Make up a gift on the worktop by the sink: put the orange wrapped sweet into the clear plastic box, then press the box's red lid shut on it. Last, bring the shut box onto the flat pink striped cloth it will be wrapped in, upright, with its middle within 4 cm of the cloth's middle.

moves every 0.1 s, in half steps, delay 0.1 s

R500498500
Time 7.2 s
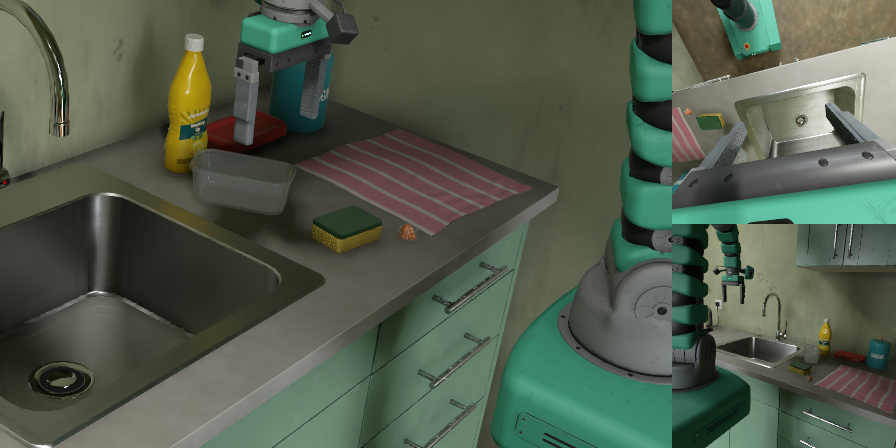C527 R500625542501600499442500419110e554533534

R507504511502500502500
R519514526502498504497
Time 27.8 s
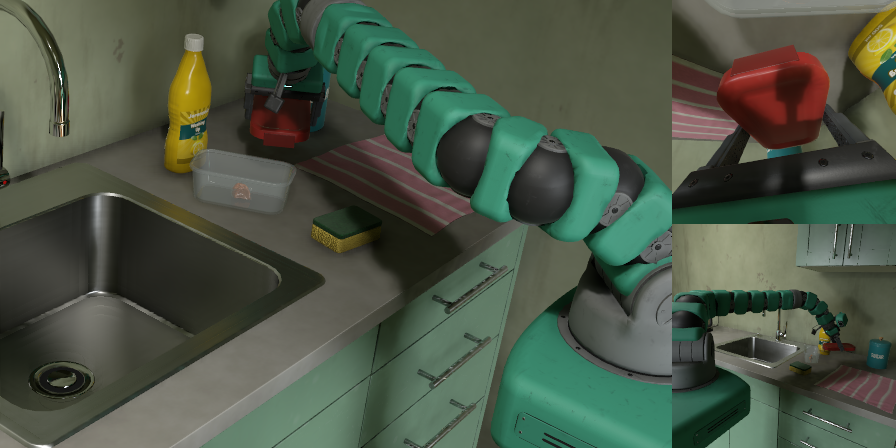C527 R501680685498586552400500496097e526615596

R505486488500494502500e527456507
R501490488500494502500e525462509
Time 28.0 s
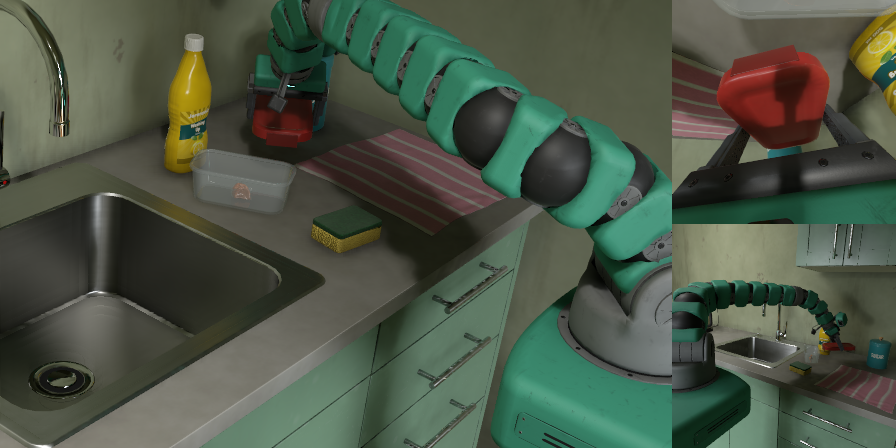C527 R502680685497586552400500495097e529608597

R503486488500492502500e535458512
R508488483498490500500e544452519
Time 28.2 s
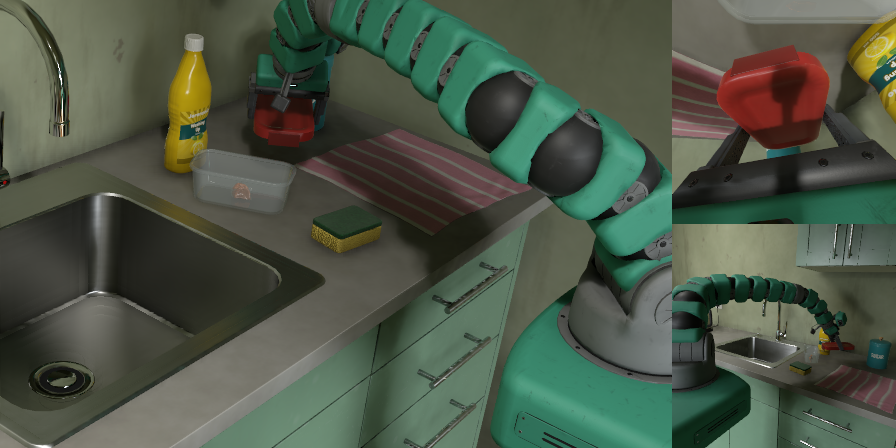C527 R502679683496586551400500492097e531604597

R508482481498488500500e554448520
R506482477498486502500e560452522
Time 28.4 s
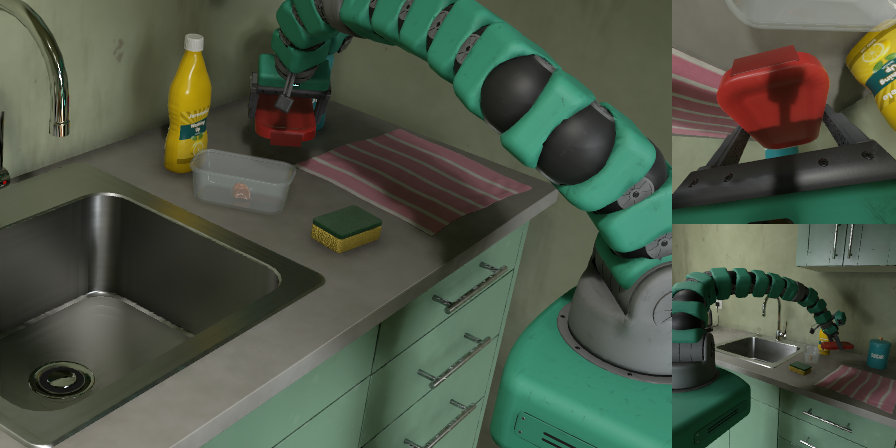C527 R502678681494586552401500488097e535600598

R510482479498486502500e560460522
R512482479498488502500e556466520
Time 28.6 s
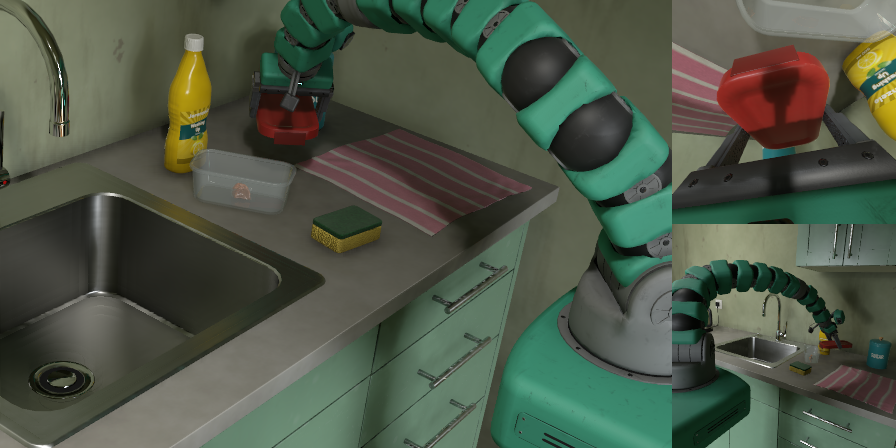C527 R502676679492585551401500483097e541595600

R513482473498486502500e562466523
R516478463498480500500e576462522
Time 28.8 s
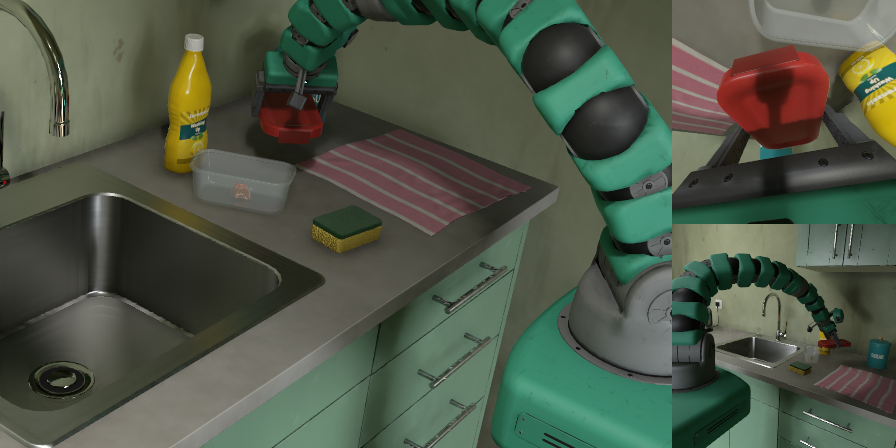C527 R503674677489585551402500478097e547592602

R519472454498474502500e590464522
R522470446498470502500e597468518
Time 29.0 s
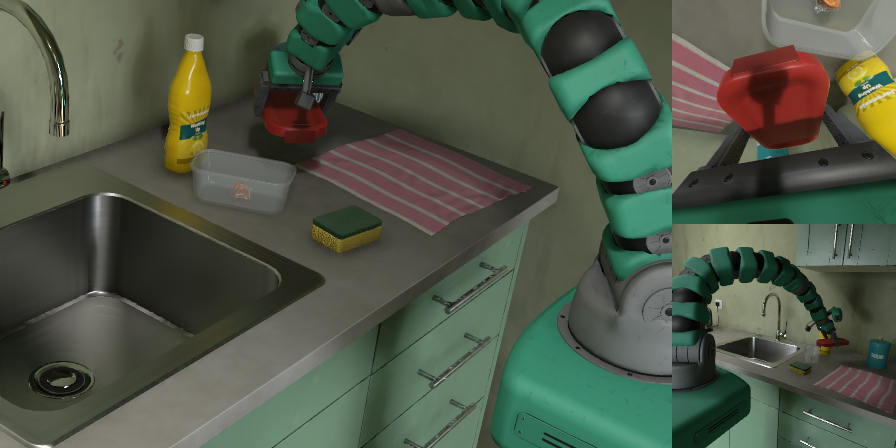C527 R504672673486585551404501472097e554588604

R524470442498468502500
R525472436498466502500
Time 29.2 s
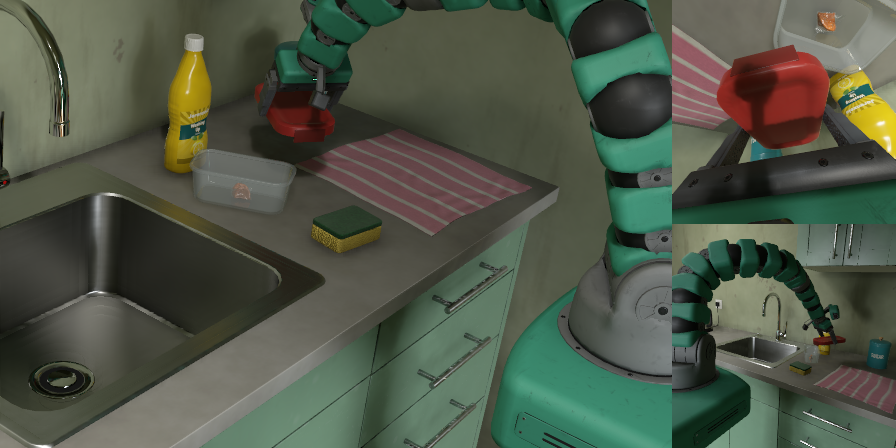C527 R505669667480584550408500461097e564584605

R525474430498462500500
R530478425496460500500
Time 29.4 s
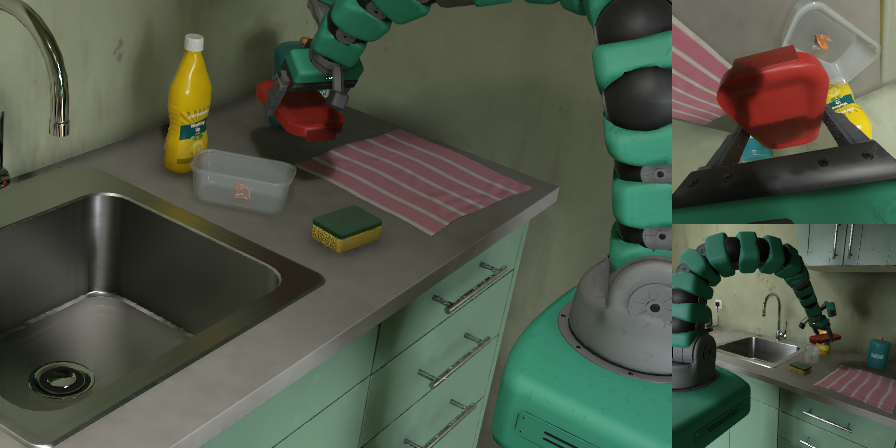C527 R507665661473584548413500450097e574582606

R530482423496462500500e551438491
R522490424496462500500
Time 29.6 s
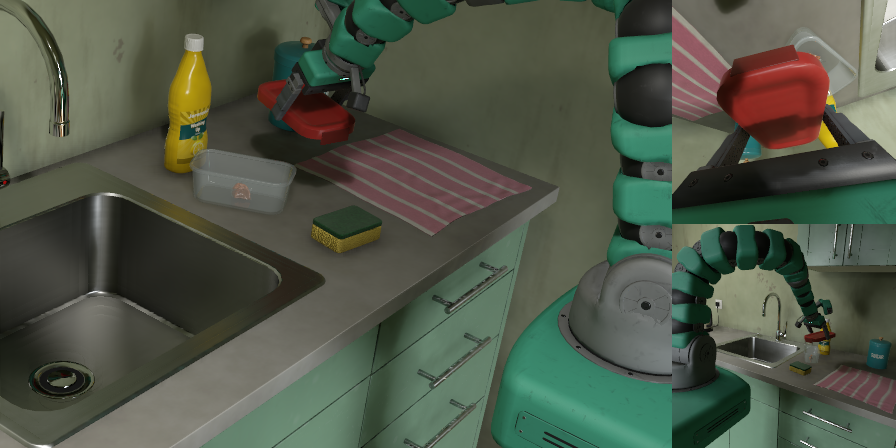C527 R509663654468583545419501441097e583580605

R504510422494458497500
R486518446496458500500e505502507
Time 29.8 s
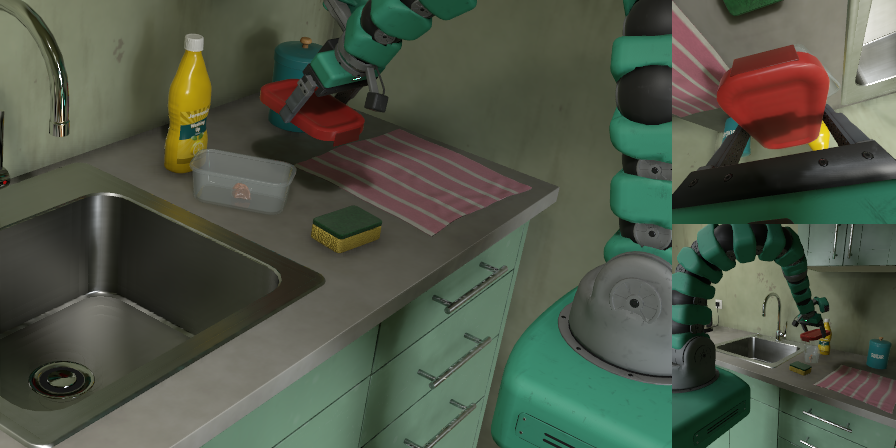C527 R511661648462583541427501431097e586573603

R457530489498462500500e478524522
R446536518500464500500e464544532
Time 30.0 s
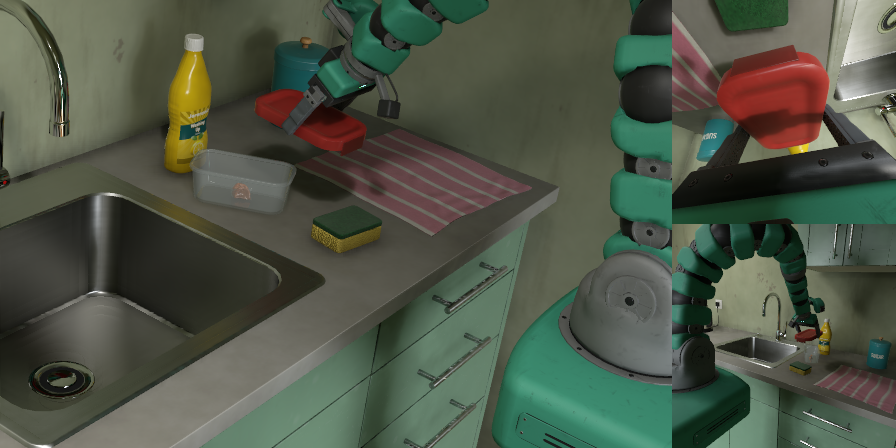C527 R511661639457584534440501420097e587572604

R444532532502468502500
R448528535504470500500e459550522
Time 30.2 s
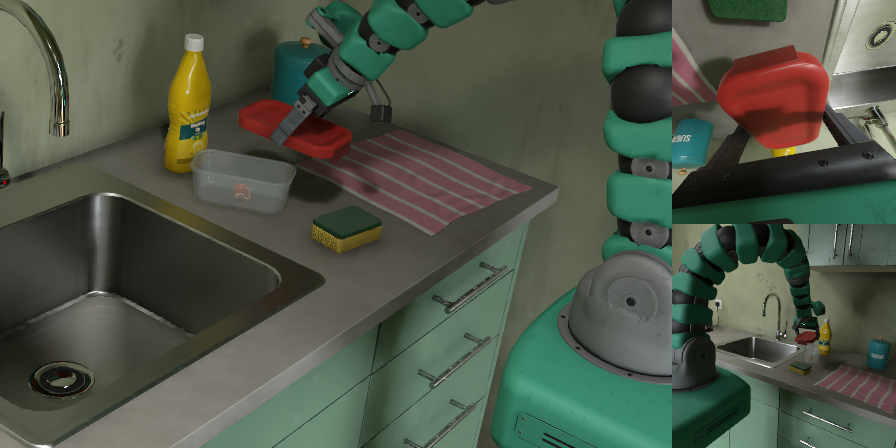C527 R506666639453584526452500412097e584578607

R454532533504472498500
R456530536504472498500
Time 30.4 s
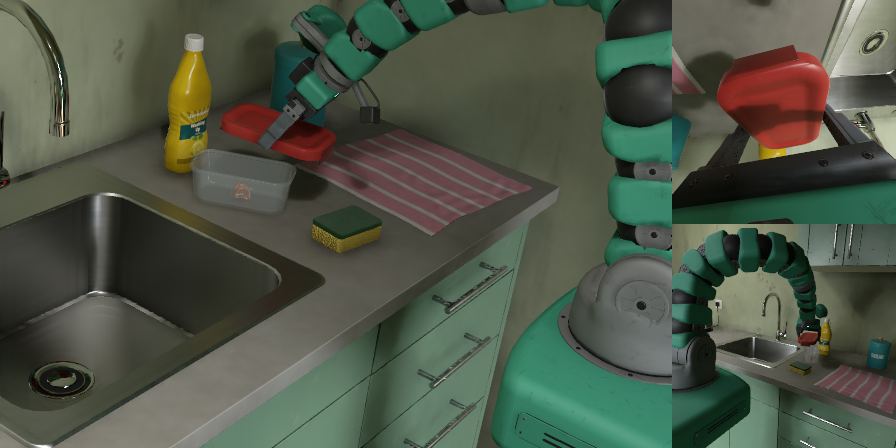C527 R498670642448584518466499406097e580584609

R458528534506474501500
R472542521504482500500
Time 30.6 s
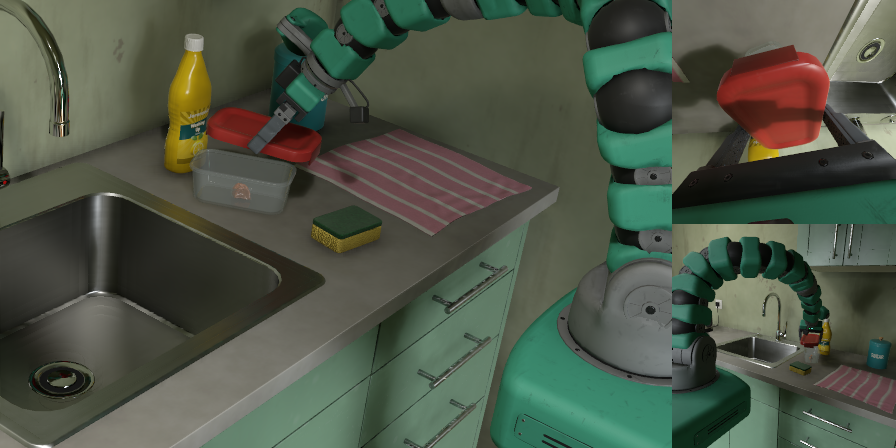C527 R494672645447584514475500403097e574588610

R482532514504488500500
R493518505
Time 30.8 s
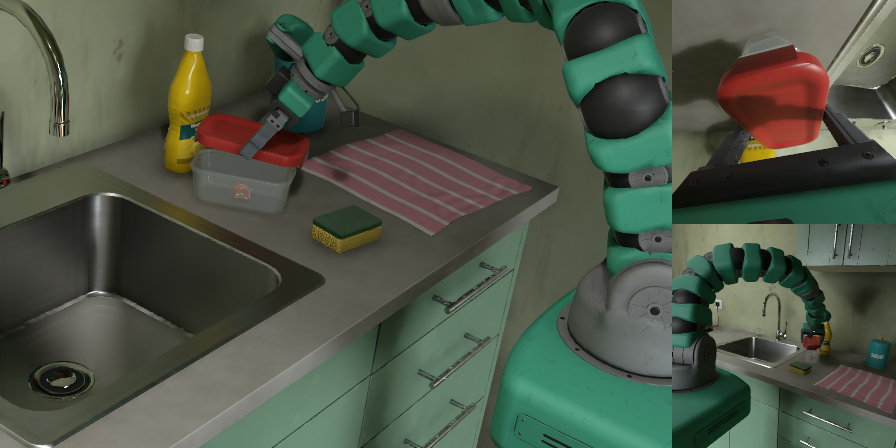C527 R490677649445583509485501401097e568591611

hold
hold
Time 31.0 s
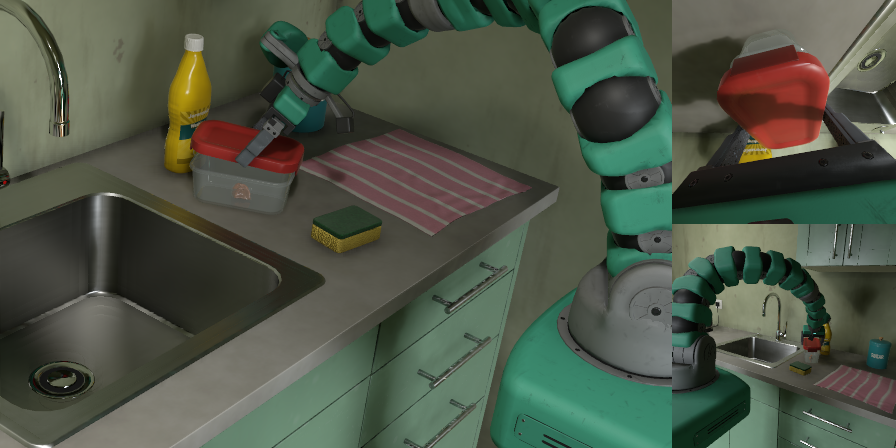C527 R489680649445583508487501401097e565593611

hold
hold
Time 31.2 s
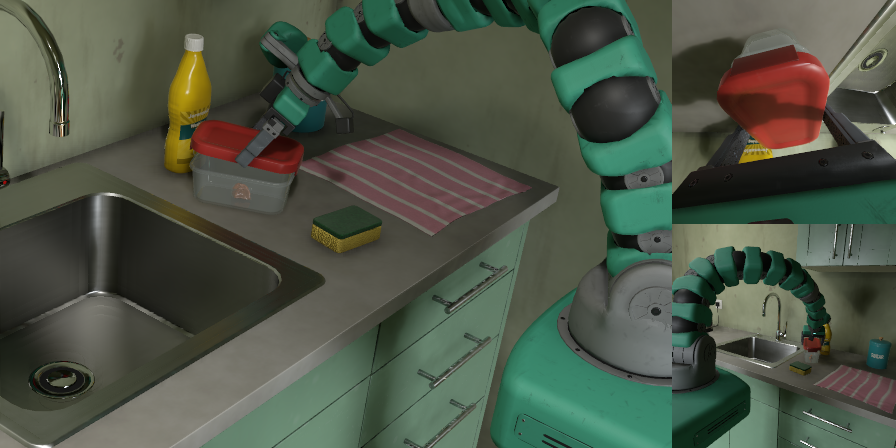C527 R489680649445583509487502401097e565593611

R502498498e499494506
R502502496e501492508
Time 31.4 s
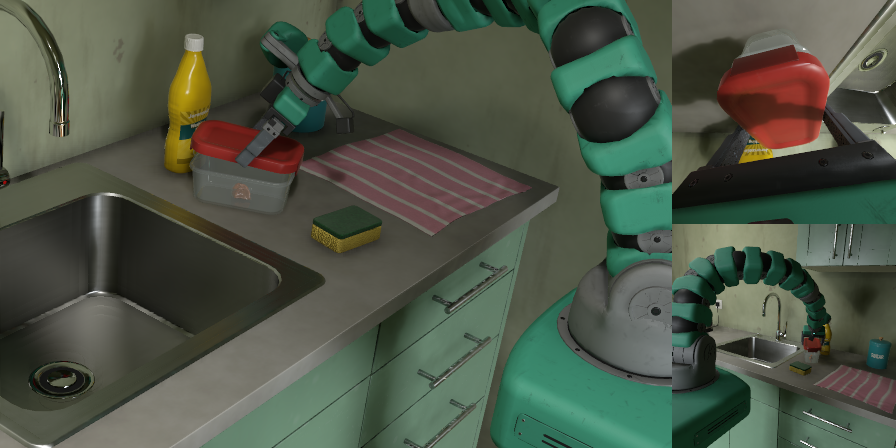C527 R489680649445583509487502401097e565593611

R505506494e503498506
R503510494502498500500e501502506
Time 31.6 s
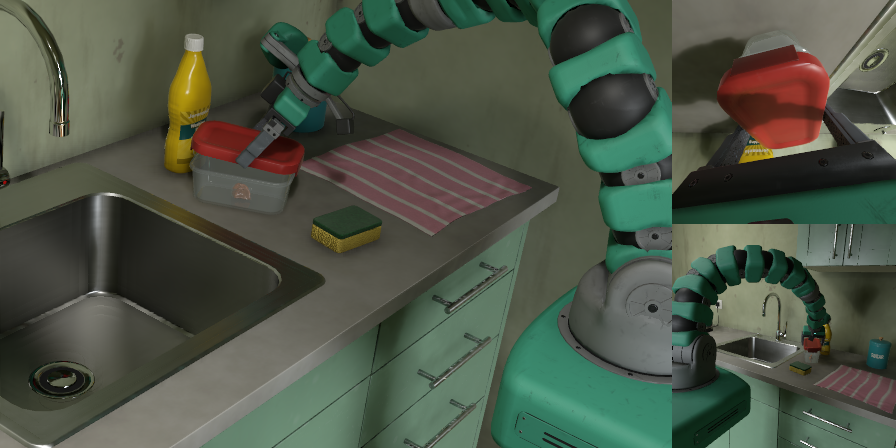C527 R489681649445583509487502401097e565592612

R500510498504500500500e500502504
R494508501508500501500e493496505
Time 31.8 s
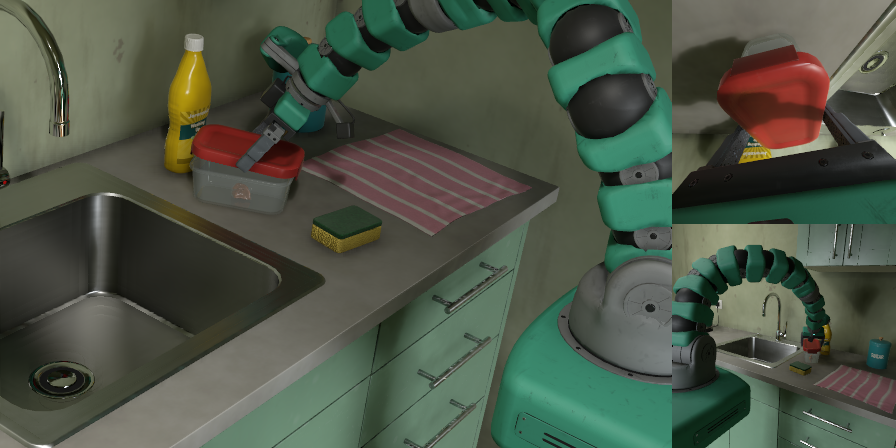C527 R489682649445583510487503401097e565592613

R490504501512500497500
R494506499513500491500
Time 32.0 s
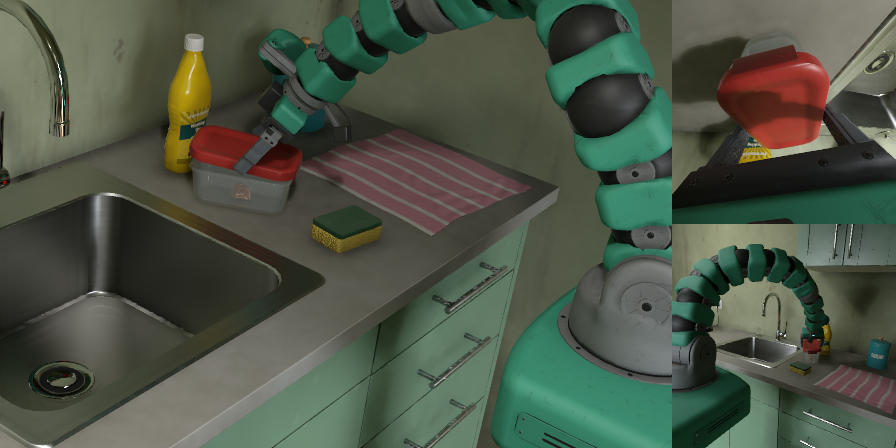C527 R488683649446583513487507401097e564591613

R498506498509500489500
R502504504503500490500
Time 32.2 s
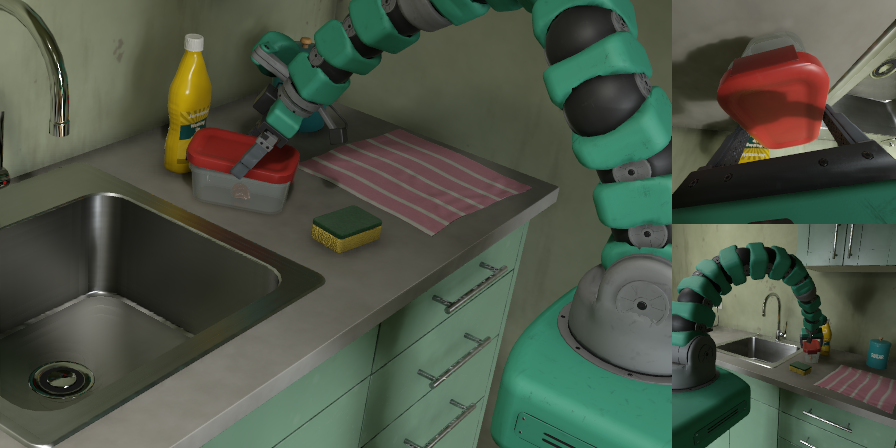C527 R488684649449584517487512402097e561589613

R501502510496500496500
R501502508488502499500
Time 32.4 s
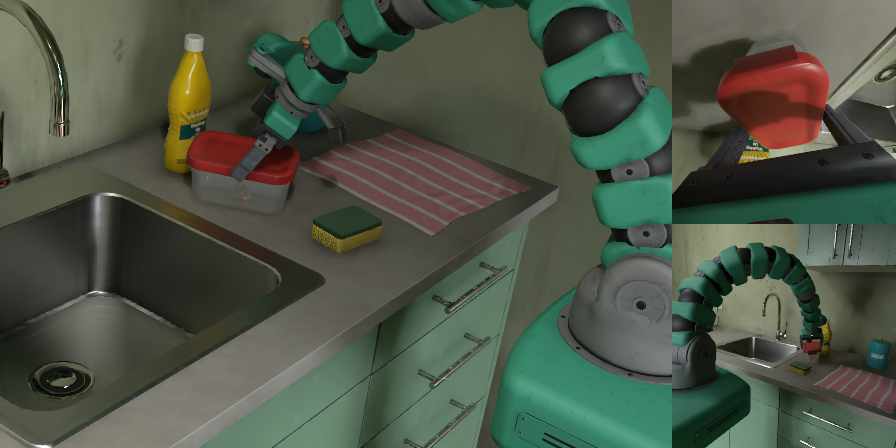C527 R488685650451586516488512401097e558589613

R502506504482502502500e493518509
R500508502482500502500
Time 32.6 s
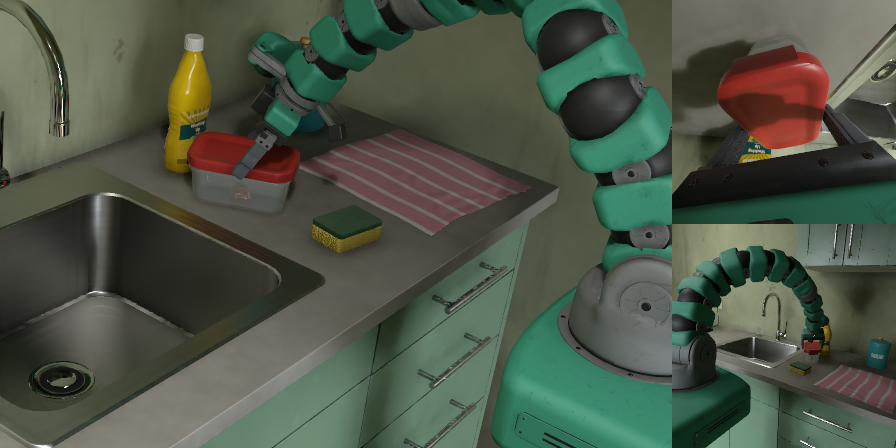C527 R488685650451587512487506401097e558591613

R502508504488500501500
R500508498494500501500
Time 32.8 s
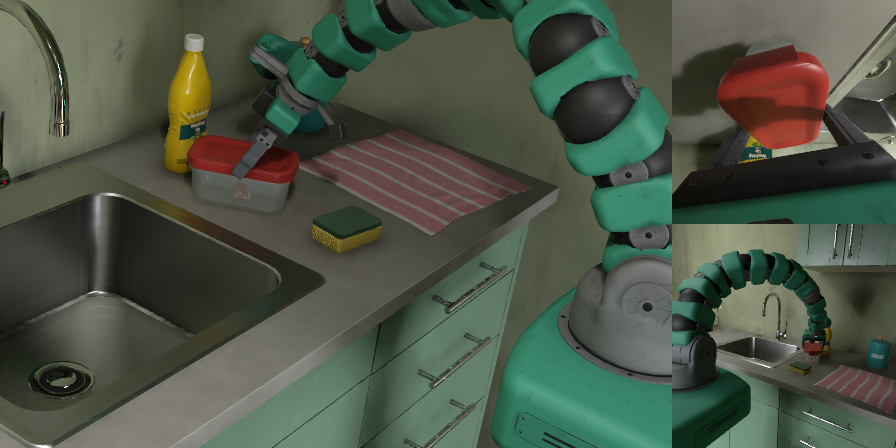C527 R488687651451587505487499401097e557593614

R500508498
hold
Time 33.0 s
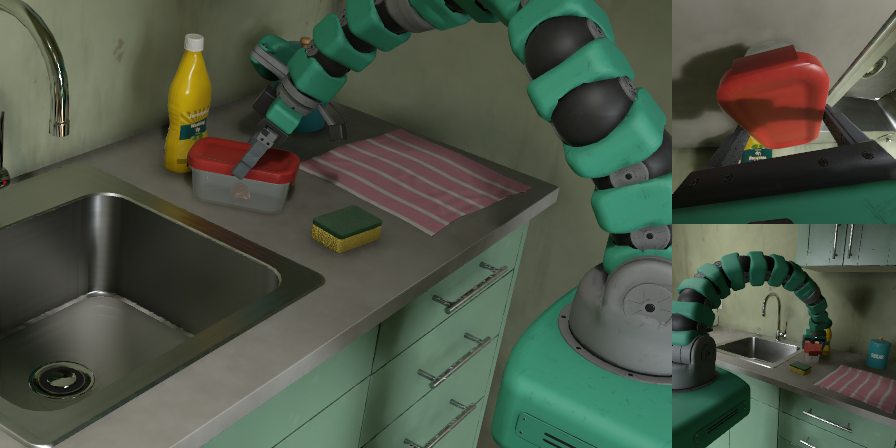C527 R488687651450587504487497401097e556594614

R500508498
hold
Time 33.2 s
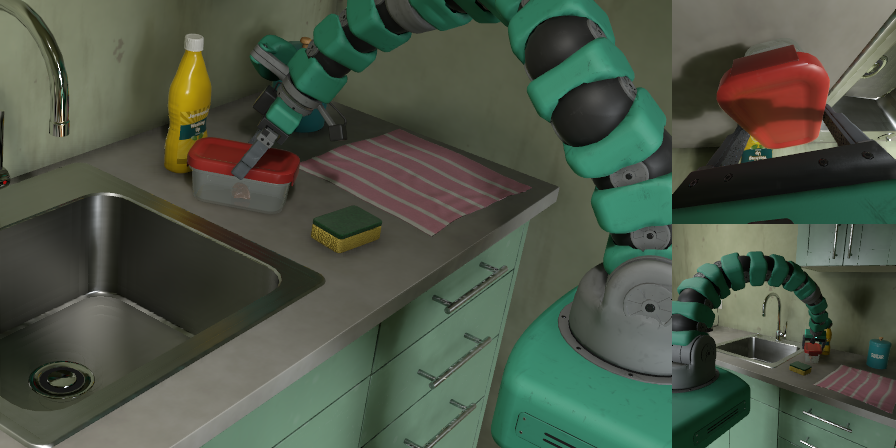C527 R488687651450587504487497401097e556594614

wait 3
R502512500
R502514500e497502510
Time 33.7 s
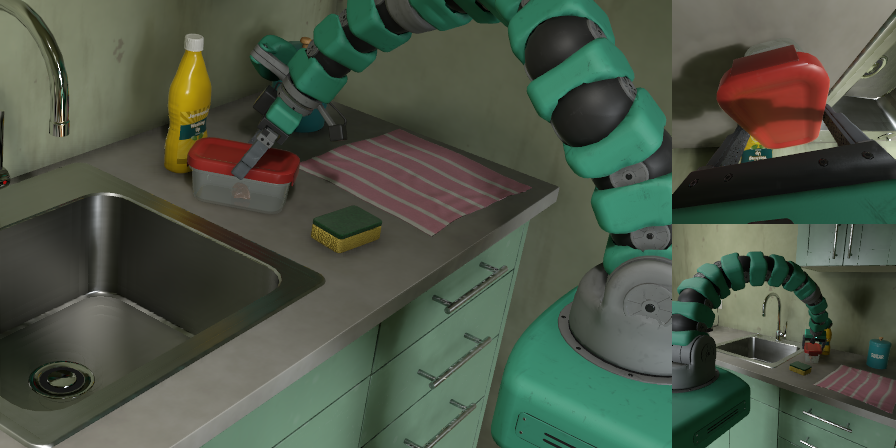C527 R488687651450586504487497401097e556594614

R500516500e497498510
hold
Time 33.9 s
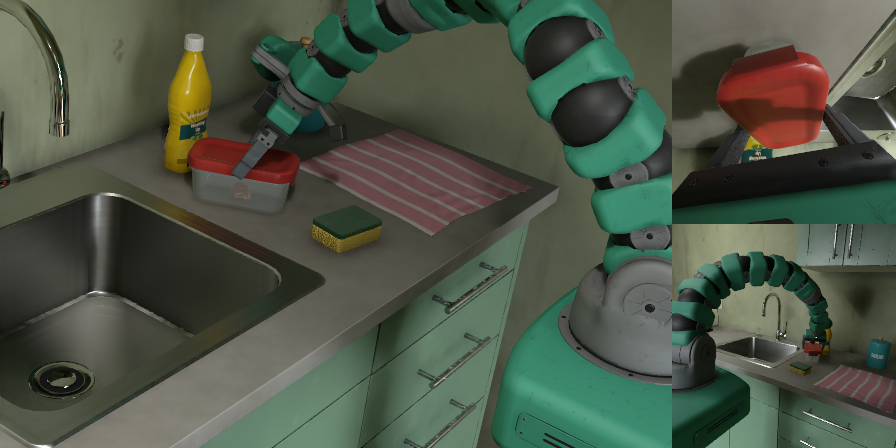C527 R488687651449586504487497401097e557594615

R502508500
R502500500
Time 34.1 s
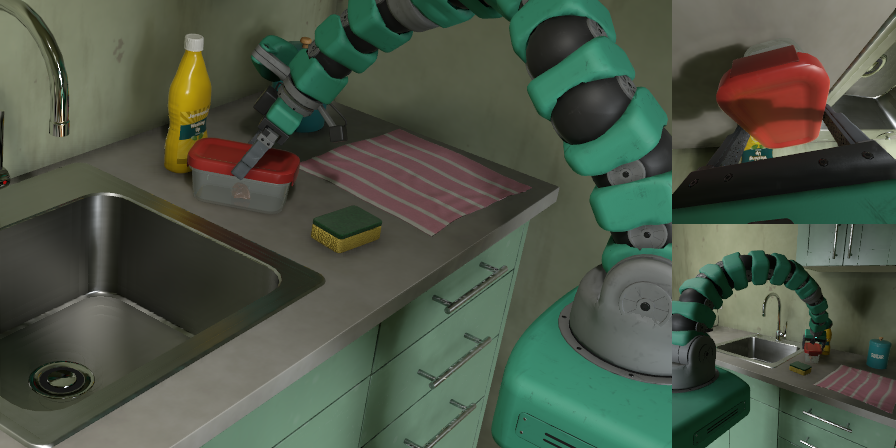C527 R488687651449586504487496401097e557593616

R502488498
R500474498
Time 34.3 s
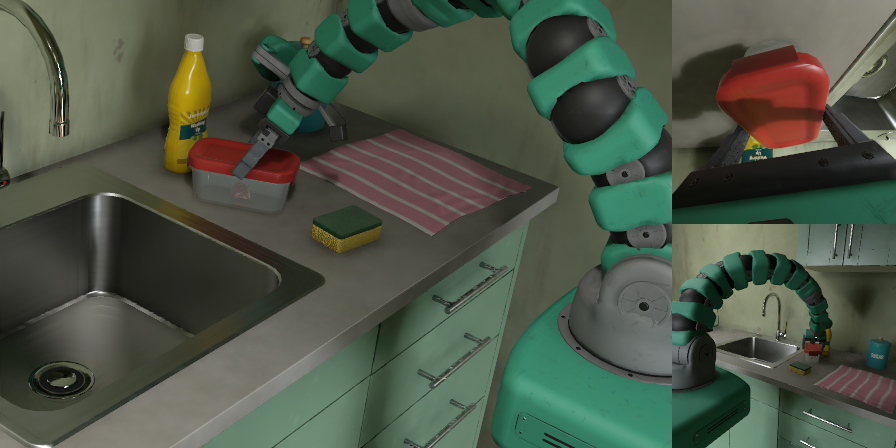C527 R488687651449586504487497401097e557593616

R500460498
R502458500
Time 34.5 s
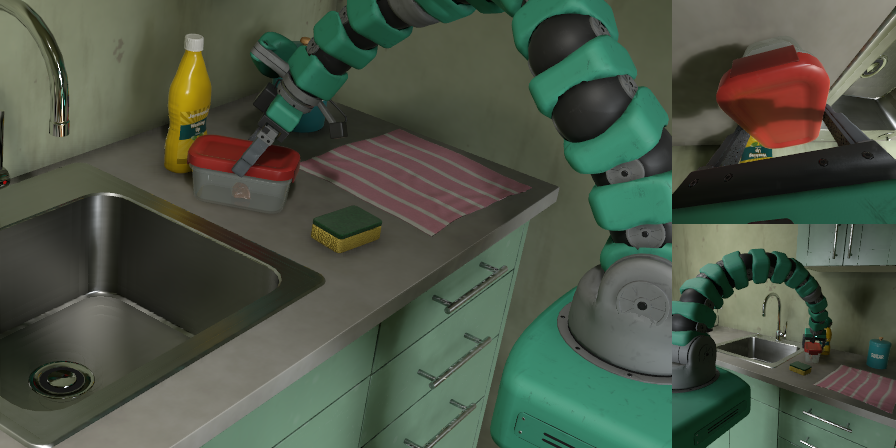C527 R488685651450587505487498401097e557590615

R500466498
R500476498
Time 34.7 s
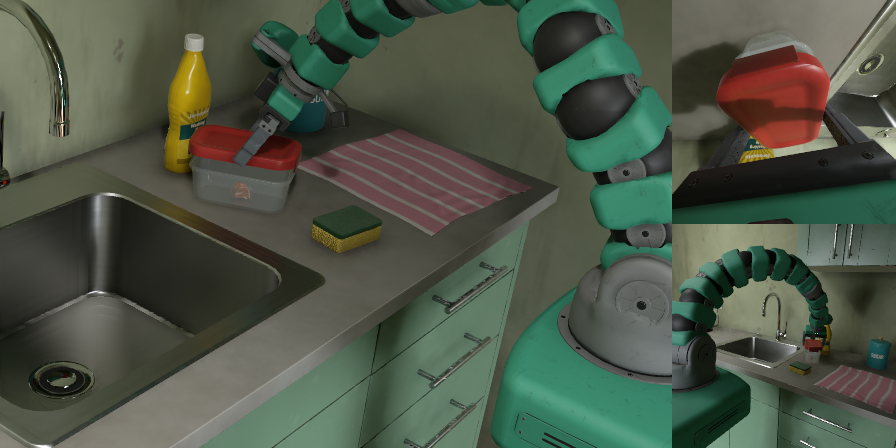C527 R488680651450587505487498401097e558587615

R502486500
hold
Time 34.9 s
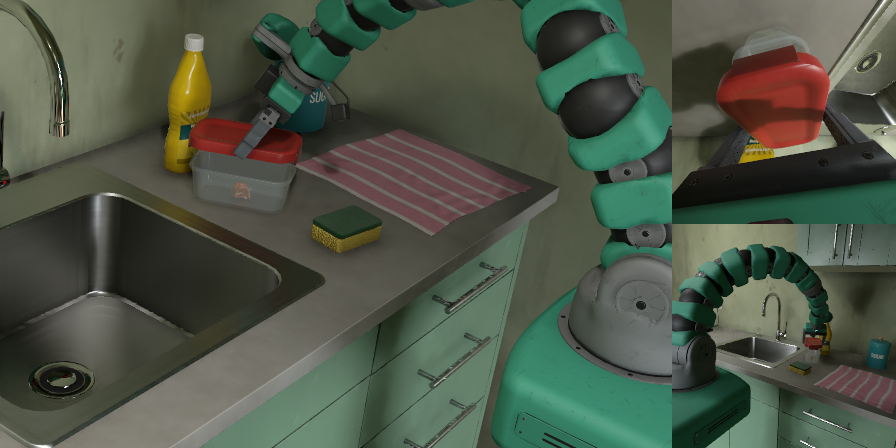C527 R488678651450587505487498401097e558586615

hold
R500498498
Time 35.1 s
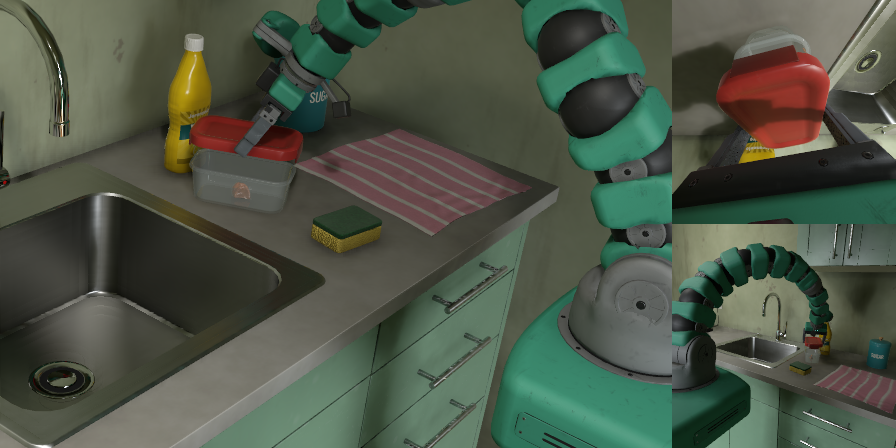C527 R488677651450587505487498401097e558585615

hold
hold
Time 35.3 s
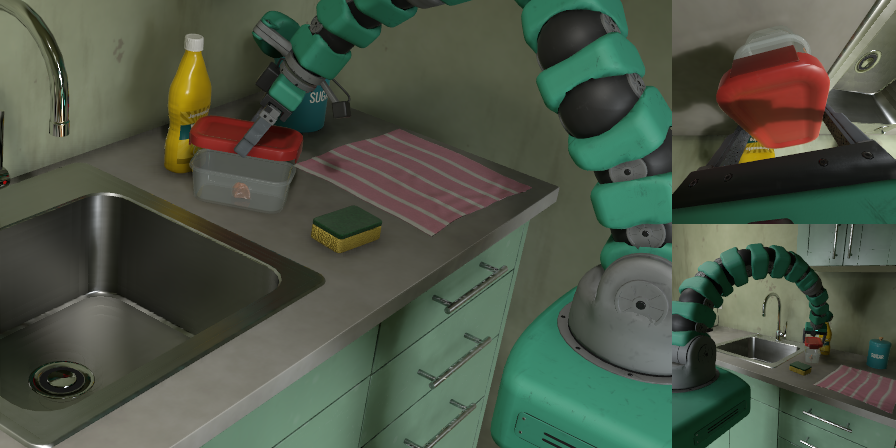C527 R488677651450587504487498401097e558585615

R505512494505500509500
R505526490510502515500
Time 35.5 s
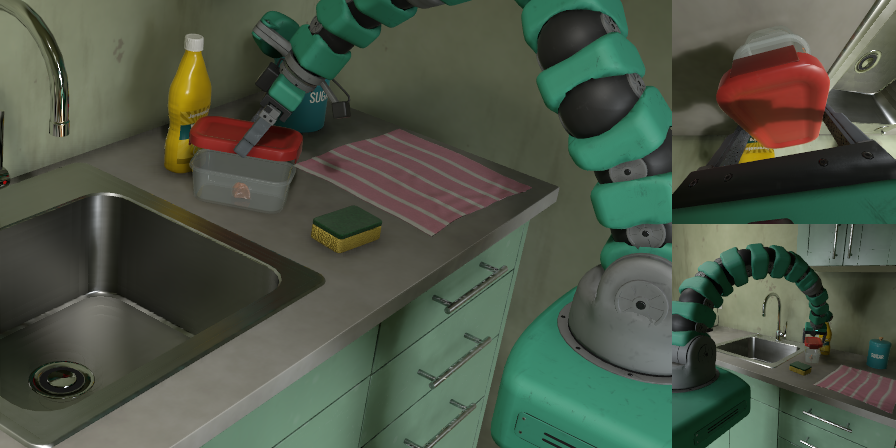C527 R488677651450587504487498401097e558585615

R505526492511502511500
R501520494508500505500
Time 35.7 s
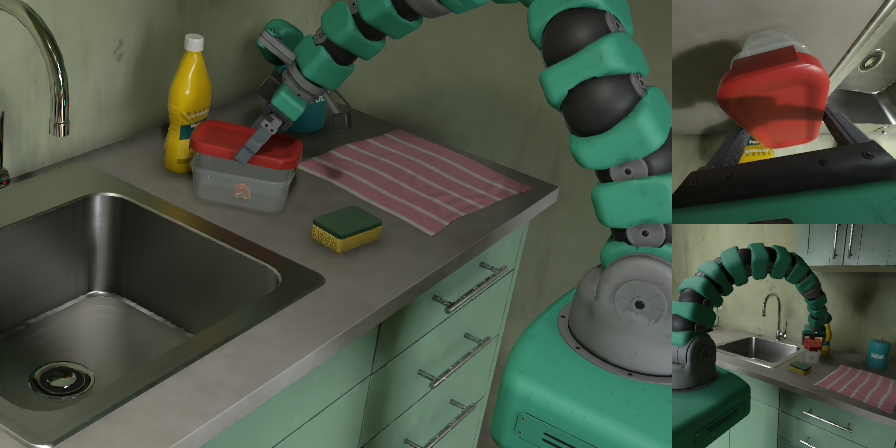C527 R489681650446584508486501401097e562588615

R494512501508500501500
R490506499510500497500
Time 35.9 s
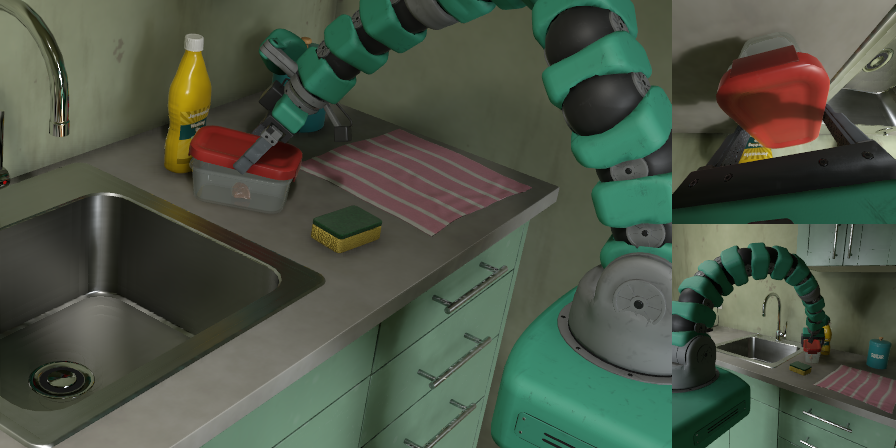C527 R489683649444583510486503401097e563590615

R490504497513500491500
R496506500511500489500
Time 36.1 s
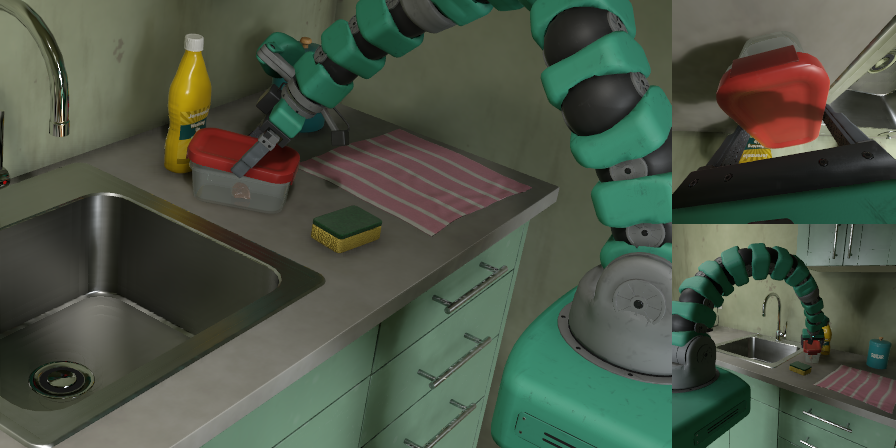C527 R488684650445582513486506401097e561589615

R502506504505500490500
R503502510497502494500
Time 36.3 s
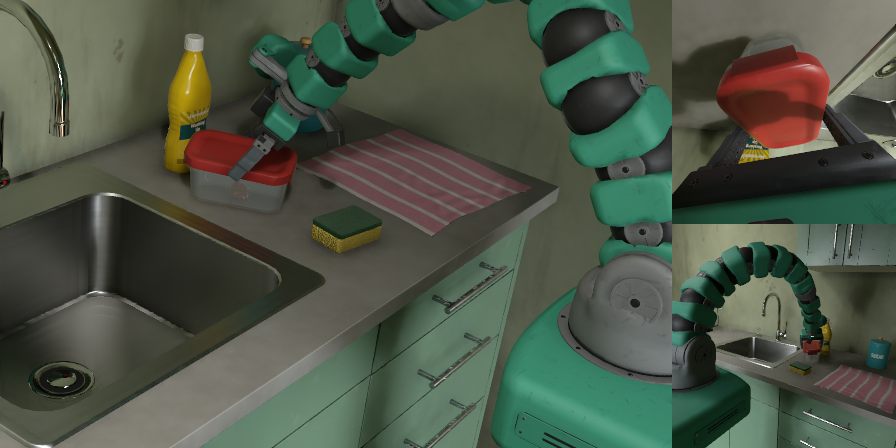C527 R487685650448584517487512402097e557588614

R503504510488502499500
R502508504482500502500
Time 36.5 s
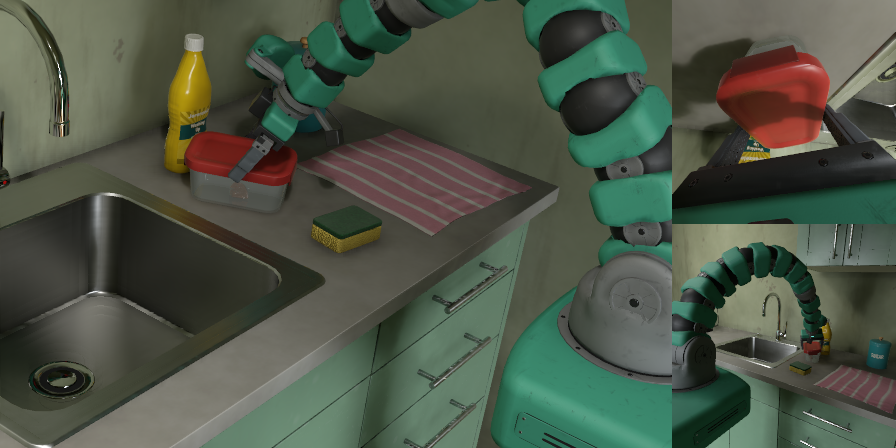C527 R487686651451585517487512402097e555588614

R502508502482500502500
R500506500488500503500
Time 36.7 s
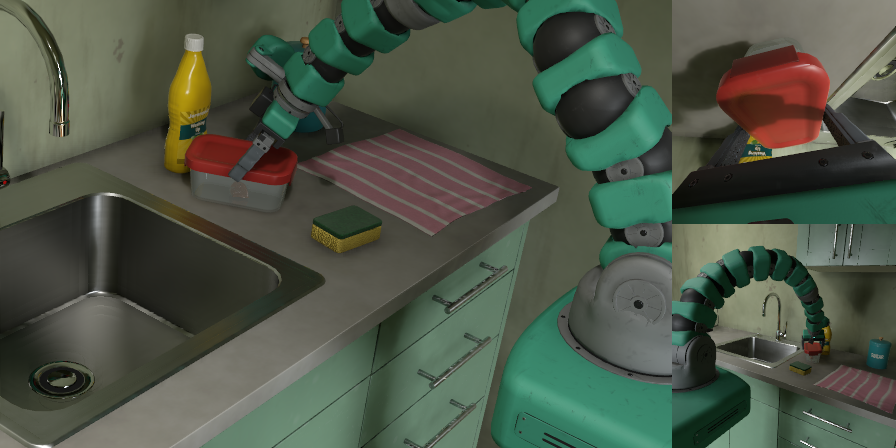C527 R487687651450586511487505401097e556591615

R500504500
R502506498498500500500
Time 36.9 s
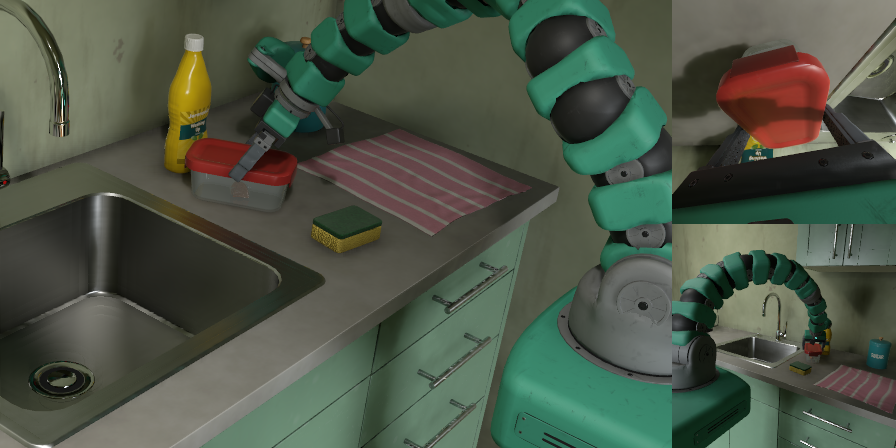C527 R487688652449586506487499401097e556593616

R500504498
hold
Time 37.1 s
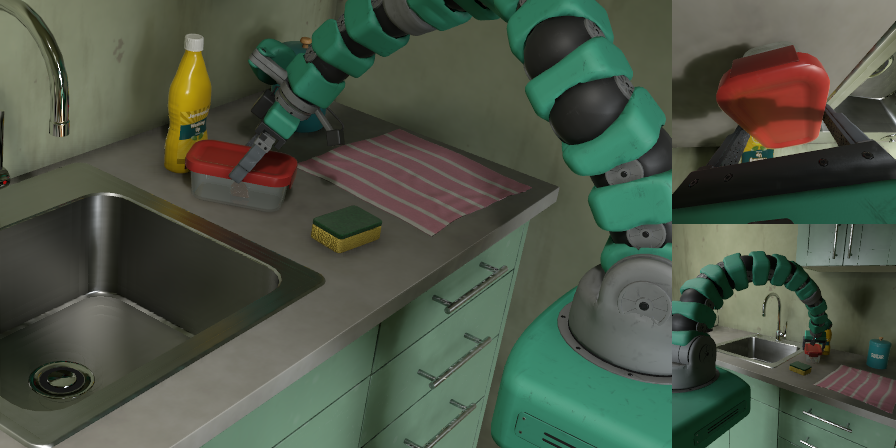C527 R487689652449586506487499401097e556594616

hold
R502504500
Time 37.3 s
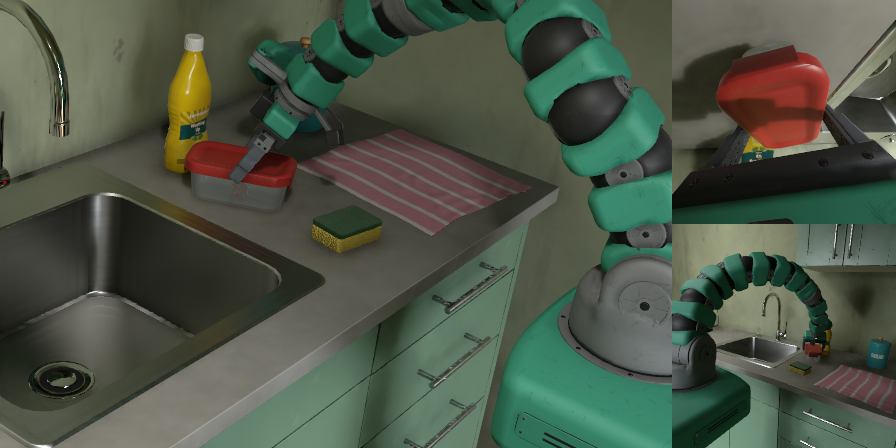C527 R487689652449586505487498401097e555594616

R502508500
R500512500
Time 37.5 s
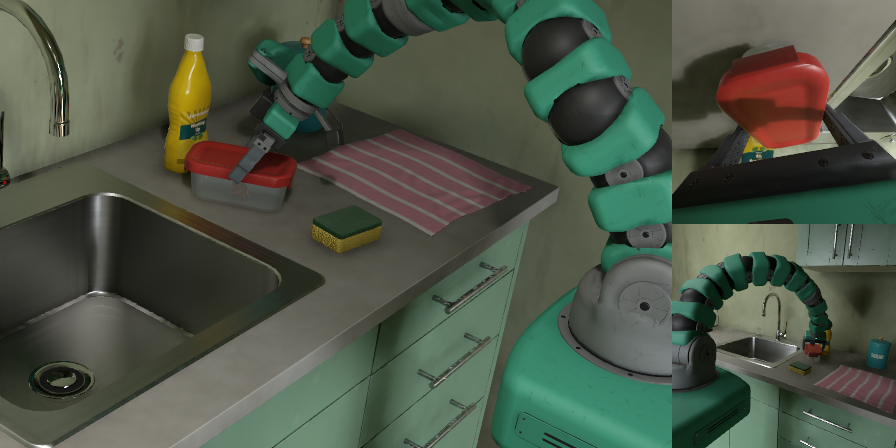C527 R487689652449586505487498401097e555594616

R500514500
R500514500
